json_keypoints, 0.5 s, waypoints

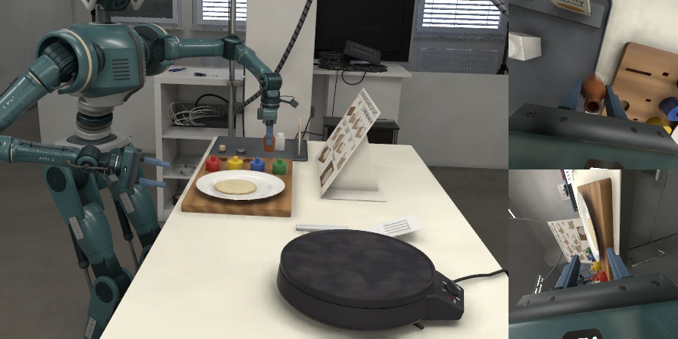R 362 -197 921, 83 51 -24, -20 -12 -97, 50. L 483 302 924, 0 1 -100, 34 -94 -1, 40. Base. Camera 1208 -1494 1432, -38 87 -30, 91 41 3
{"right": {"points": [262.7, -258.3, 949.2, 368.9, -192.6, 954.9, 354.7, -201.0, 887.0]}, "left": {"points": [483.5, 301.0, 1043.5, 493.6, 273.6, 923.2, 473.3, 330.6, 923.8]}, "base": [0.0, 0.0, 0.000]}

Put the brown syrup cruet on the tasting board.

{"right": {"points": [262.5, -258.7, 947.0, 368.6, -193.1, 954.8, 355.2, -200.7, 886.6]}, "left": {"points": [456.1, 204.3, 1042.4, 465.3, 180.4, 922.4, 448.0, 228.0, 922.3]}, "base": [0.0, -0.1, 0.000]}
